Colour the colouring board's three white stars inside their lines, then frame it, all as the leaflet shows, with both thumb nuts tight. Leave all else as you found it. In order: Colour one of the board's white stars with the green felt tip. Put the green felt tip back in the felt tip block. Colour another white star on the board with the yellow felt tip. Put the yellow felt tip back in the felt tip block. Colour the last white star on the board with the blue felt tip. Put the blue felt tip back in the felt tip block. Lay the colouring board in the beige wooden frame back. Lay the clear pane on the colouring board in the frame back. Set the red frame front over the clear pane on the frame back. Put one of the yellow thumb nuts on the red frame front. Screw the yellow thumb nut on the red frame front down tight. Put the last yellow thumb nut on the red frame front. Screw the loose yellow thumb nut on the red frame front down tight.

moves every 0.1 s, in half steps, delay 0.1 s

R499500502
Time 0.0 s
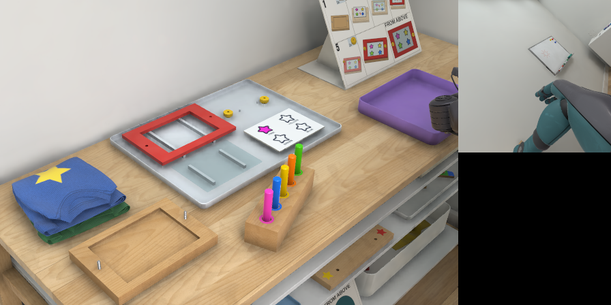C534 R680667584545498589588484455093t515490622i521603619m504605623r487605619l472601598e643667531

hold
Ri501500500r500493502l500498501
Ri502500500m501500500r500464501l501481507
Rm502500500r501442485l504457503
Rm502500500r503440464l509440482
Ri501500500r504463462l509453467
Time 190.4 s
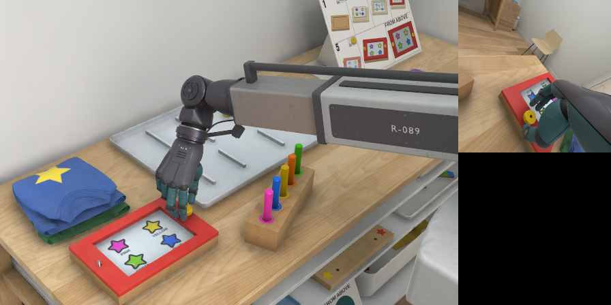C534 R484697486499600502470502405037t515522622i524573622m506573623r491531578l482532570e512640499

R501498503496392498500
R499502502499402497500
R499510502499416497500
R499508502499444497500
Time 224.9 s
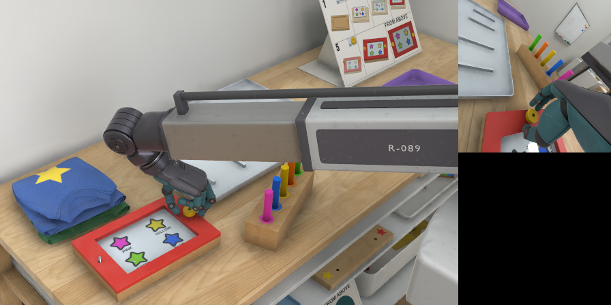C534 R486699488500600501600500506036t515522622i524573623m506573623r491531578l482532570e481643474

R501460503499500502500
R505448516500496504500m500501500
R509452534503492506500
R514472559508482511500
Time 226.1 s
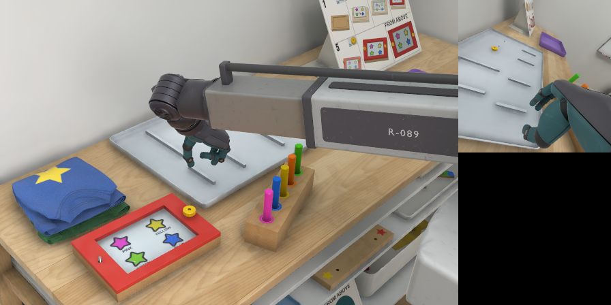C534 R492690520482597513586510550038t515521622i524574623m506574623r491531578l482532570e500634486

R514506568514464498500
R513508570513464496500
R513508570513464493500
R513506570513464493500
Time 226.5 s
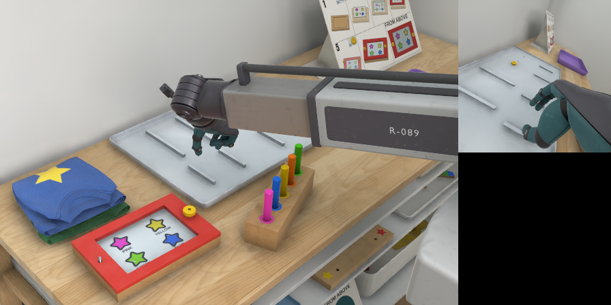C534 R495691535479596517570502572038t515521622i524574623m506574623r491531578l482532570e509637492

R513504570511464492500
R513506570510464489500
R513506570508464489500
R513506570506464489500
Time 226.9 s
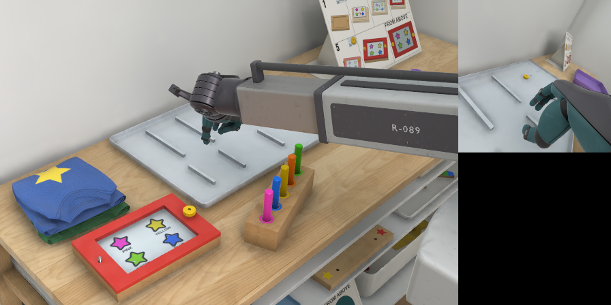C534 R497692550481596519548492587038t515521622i524574623m506574623r491531578l482532570e516640501

R513506574504464488500
R512506576503464486500
R511506578500464487500
R513506579498464487500
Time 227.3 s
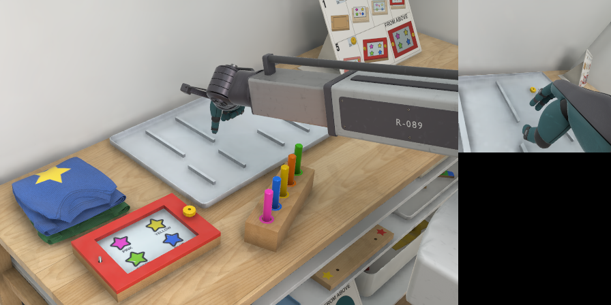C534 R500693566486597517522486597038t515521622i524574623m506574623r491531578l482532570e522642513

R515506583496466487500
R515506587491466486500
R514506589489468487500
R514506584488474489500
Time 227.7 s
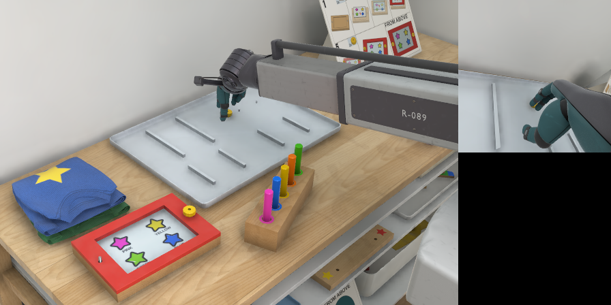C534 R503694583492599510495489599038t515521622i524574623m506574623r491531578l482532570e527641532

R514504577489478490500
R511504560490484493500
R507502542493490496500
R504500522496494498500
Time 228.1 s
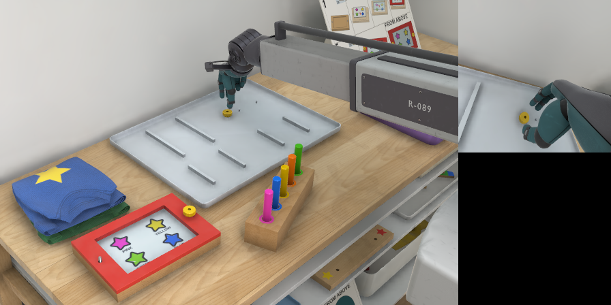C534 R506696599499600501478499597038t515521622i524574623m506574623r491531578l482532570e530640552

R501500507
hold
hold
hold
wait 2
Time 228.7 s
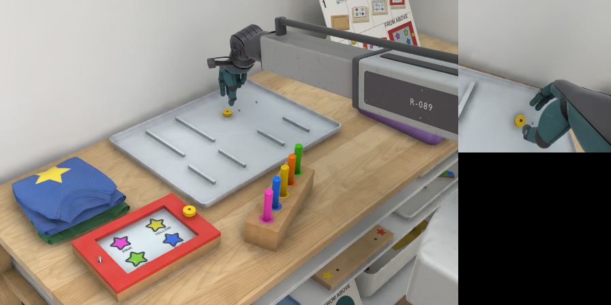C534 R506696602500600500475500597038t515521622i524574623m506574623r491531578l482532570e530640556

R498500499
hold
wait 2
R500518500
R498536499
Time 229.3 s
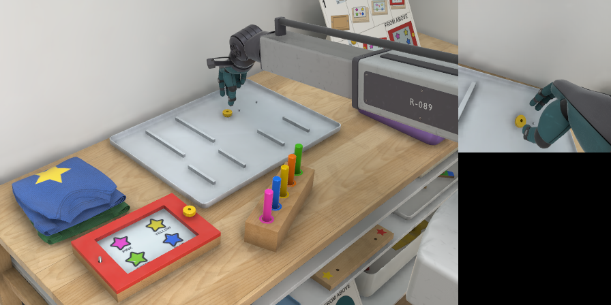C534 R506696601500600500475500597038t515521622i524574623m506574623r491531578l482532570e530640556

R498542499
R500540500
R500532500
R500526500
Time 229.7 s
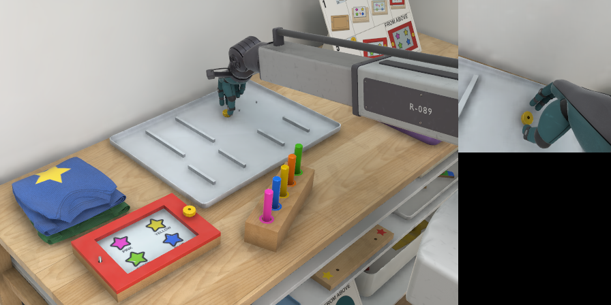C534 R506704601500600500475500597038t515521622i524574623m506574623r491531578l482532570e530647556

hold
R499504502
hold
Rt501500500m500501500
Rt501502500m500499500
Rt501505500i500497500m500496500
hold
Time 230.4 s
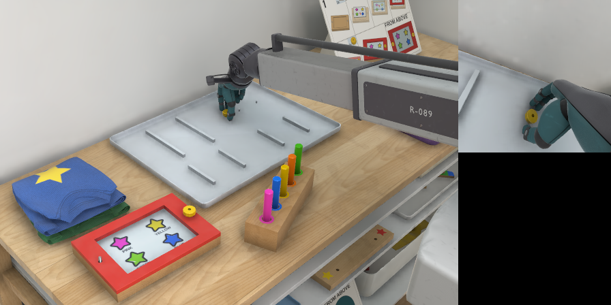C534 R506707601500600500475500597038t514521622i524574623m506573623r491531578l482532570e530650556

Rt500505500i500497500m500495500
Rt500505500i500498500m500495500
Ri500498500
Rt500505500i500498500m500495500
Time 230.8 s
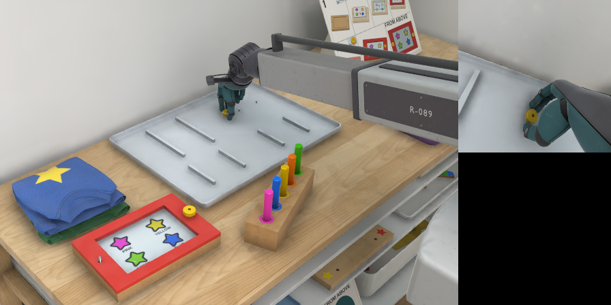C534 R506707601500600500475500597030t515524622i524570623m506568623r491531578l482532570e530650556

Rt500505499m500495500
Rt500506499i500498500m500495500
Rt500501500m500501500
Ri500498501m500501500
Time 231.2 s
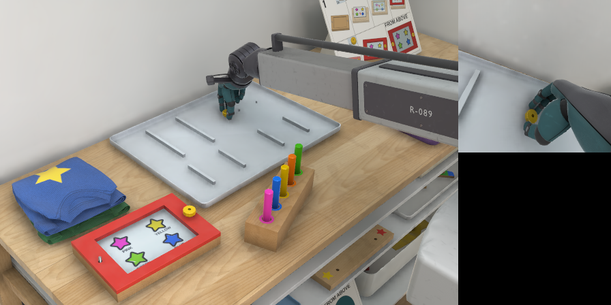C534 R506707601500600500475500597024t515527622i524568623m506563623r491531578l482532570e530650556

Ri500498501
Ri500496500
Ri500493499
Ri500493499
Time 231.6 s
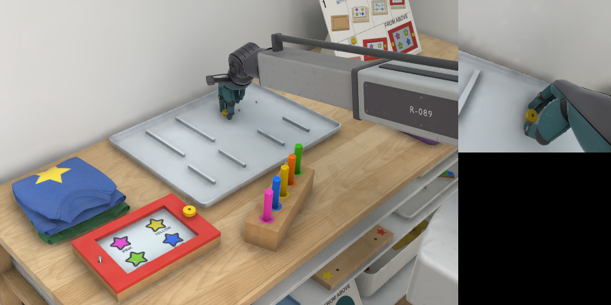C534 R506707601500600500475500597023t515527622i524565623m506564623r491531578l482532570e530650556

Rt500503500i500499500m500499500
Rt501508498i499498500m500497499r500499498l501500499
Rt501513496i499496499m500495498r500499496l501499496
Rt502514496i499494499m500494498l502499496
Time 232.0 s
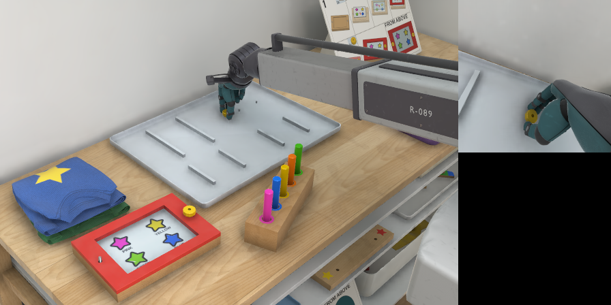C534 R506707601500600500475500597022t515527622i524563623m506564623r491531578l482532570e530650556

Ri499493499m500494498r500499496l502499496
Rr500499496l502500496
Rr500499496l501499496
Rr500499496l501499496
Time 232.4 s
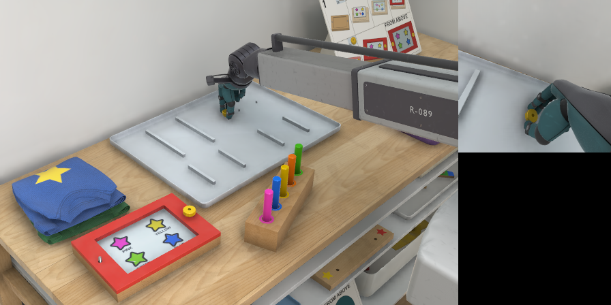C534 R506707601500600500475500597020t515529622i524563623m507563623r492530573l483531564e530650556

R500500500r500499496l500499496
R500482500
R499462497502500501500m499494498r500499496l500500498
R494450486505494503500
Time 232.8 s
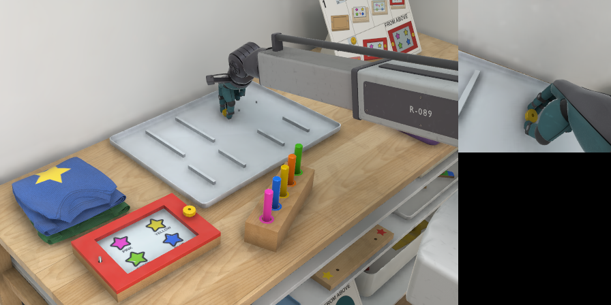C534 R506706601500600500475500597020t515528622i524562623m507563623r492529569l483530559e530649556

R487448468507488504500r500500496l500501499
R480458449512478507500
R478472434516470508500
R477482432514468507500r500500497l501500500
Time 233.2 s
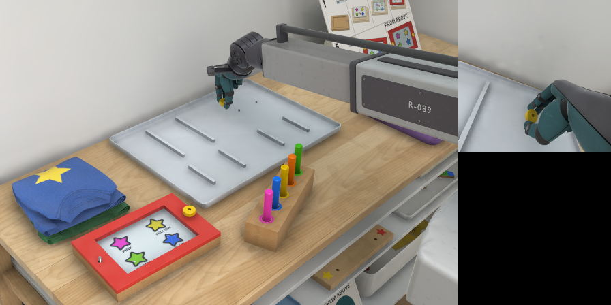C534 R503695595497600506467494594020t515528622i524562623m506563623r492528566l483531557e531641548

R474486437512466507500
R475488440513464505500
R478488443513464505500
R479488446512464504500
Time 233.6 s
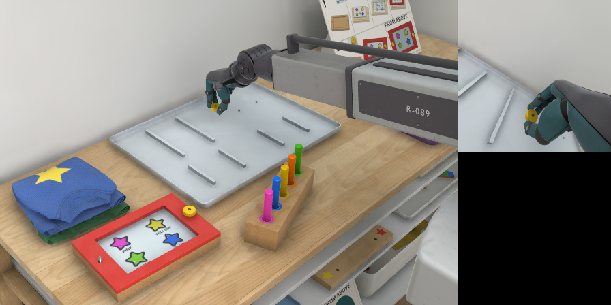C534 R498691580490598515444482581020t515528622i524562623m506563623r492528564l483531556e536641534

R479490446510464503500
R479492446510464503500
R480492449511462501500
R479492450511462501500
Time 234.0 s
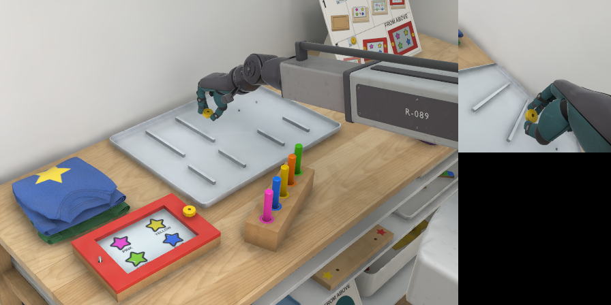C534 R493689569483596521426474562020t515528622i524562623m506563623r492528564l483531556e539641525

R480492451509464500500
R480492451509462500500
R479494453510462498500
R479494453510462498500
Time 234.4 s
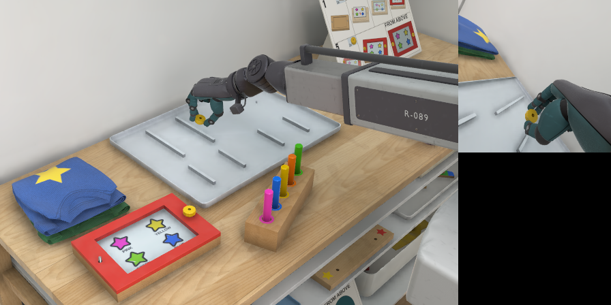C534 R489687557478595523412470537020t515528622i524562623m506563623r492528564l483531556e541640521

R481494454508464497500
R481494454508464497500
R481496454508462497500
R481496454508462497500
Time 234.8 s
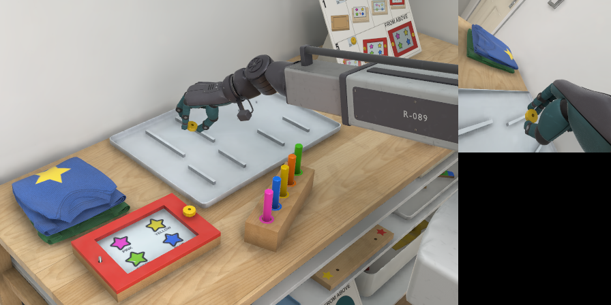C534 R485685547474593524405471509019t515528622i524562623m506563623r492528564l483531556e540639518

R480496456509464496500
R482496457509464496500
R482496457507464495500
R481496454507464495500
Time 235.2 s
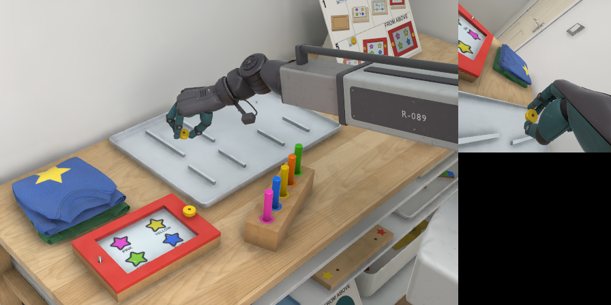C534 R480684537470592524405474480019t515528622i524562623m506563623r492528564l483531556e537638516

R481498454508464493500
R482498457508464493500
R480496456507464495500
R481496454505464494500
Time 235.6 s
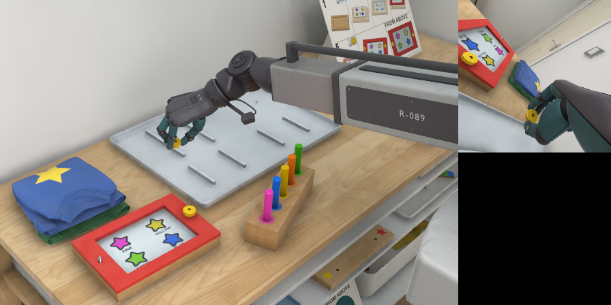C534 R476684526468592522413481454019t515528622i524562623m506563623r492528564l483531556e531636514

R481498454506464492500
R480500456506464492500
R480500456506464492500
R479498453506464492500
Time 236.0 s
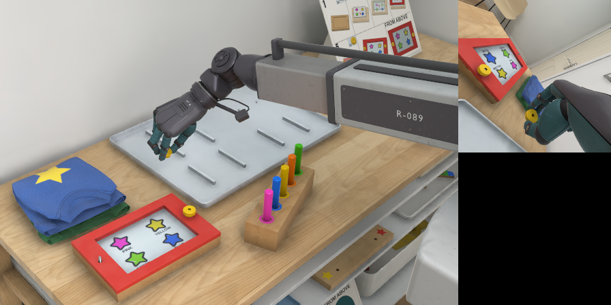C534 R472683516468593518428489431019t515528622i524562623m506563623r492528564l483531556e523633512

R481498454506464492500
R479500453505464491500
R479500453505464491500
R478500452505464491500
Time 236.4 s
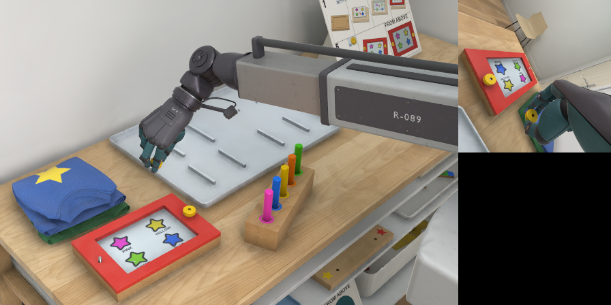C534 R468683505469594515449497414019t515528622i524562623m506563623r492528564l483531556e513631508

R479500450505464491500
R478502452504466488500
R477502449504464488500
R475502449503464490500
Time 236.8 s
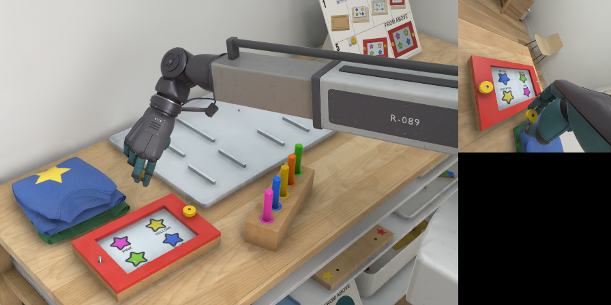C534 R463684494473596511474504403019t515528622i524562623m506563623r492528564l483531556e500629503

R476504447501464489500
R477504445502464488500
R473504443502466488500
R473506440500466487500
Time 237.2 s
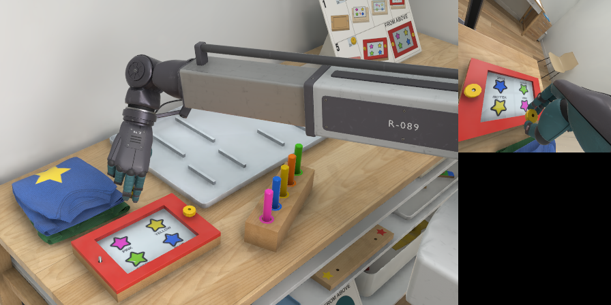C534 R458685481479597507502507400019t515528622i524562623m506563623r492528564l483531556e486629494

R472508438500466487500
R470508437499466484500
R469510434498468483500
R472512438497474485500
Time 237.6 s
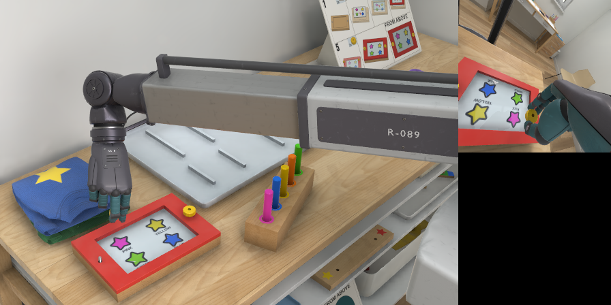C534 R452686467488599503529506404019t515528622i524562623m506563623r492528564l483531556e469630483

R475510444498478487500
R479508458498484490500
R484506467497488492500
R491504482
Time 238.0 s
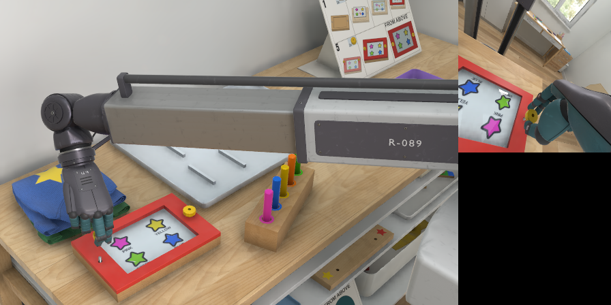C534 R447689455498600501545502411019t515528622i524562623m506563623r492528564l483531556e456634471

hold
Rt501513496i498493498
hold
R501498503
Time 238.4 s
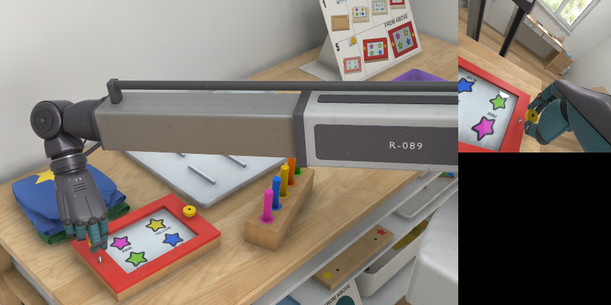C534 R446690452500600500547500412020t515528622i524562623m506563623r492528564l483531556e453635469

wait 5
R501498503
hold
hold
hold
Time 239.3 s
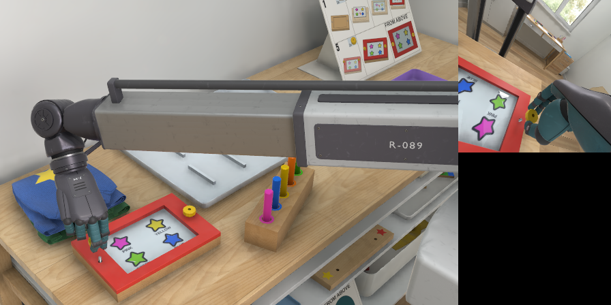C534 R446689452500600500547500412020t514528622i523563623m506563623r492528564l483531556e453634469

R504512502
R505522503501498498500
R505526503
R505522503
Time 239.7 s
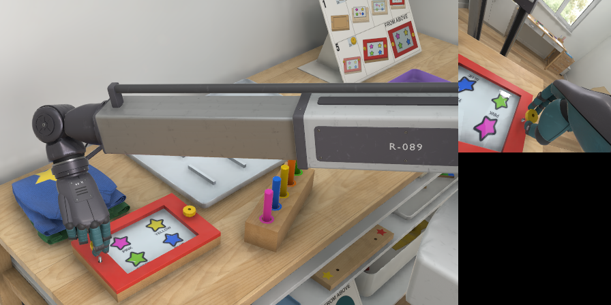C534 R446692452500600500548500412020t514528622i523563623m506563623r492528564l483531556e453637469

R503518504
R501512503
R501508503
R502506501
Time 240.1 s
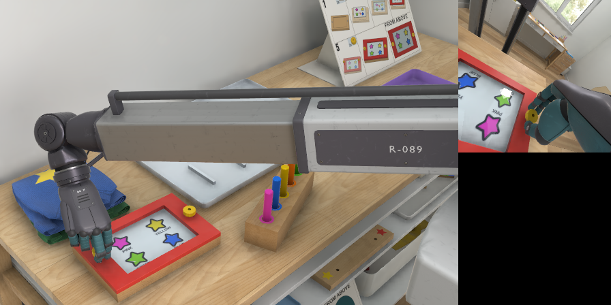C534 R447696453500600500548500412020t514528622i523563623m506563623r492528564l483531556e453640469

R502504501
R499504502
R499504502
R501504503
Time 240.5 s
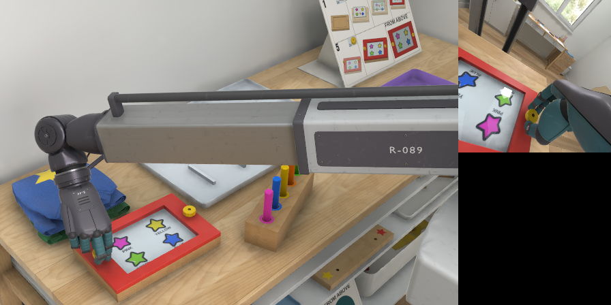C534 R447697452500600500548500412020t514529622i523563623m506563623r492528564l483531556e453641469

R501506503
R501506503
hold
hold
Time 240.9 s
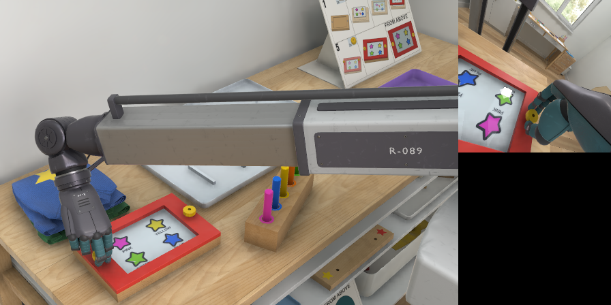C534 R447698452500600500548500412020t514529622i523562623m506563623r492528564l483531556e453642469

R501500503
hold
R501500503500506500500
R501498503500532500500
R501496503500562500500
